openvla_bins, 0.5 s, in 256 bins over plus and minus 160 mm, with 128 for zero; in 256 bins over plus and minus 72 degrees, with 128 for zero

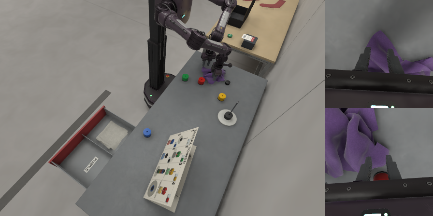R 423 -253 1442, -3 52 85, 6 85 -52, 29. L 377 -377 1520, -2 54 84, 97 -18 14, 34. Base. Camera 1937, 3 -53 -85

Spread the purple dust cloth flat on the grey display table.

127 145 155 127 123 121 66 127 145 155 129 126 126 78 128 128 128
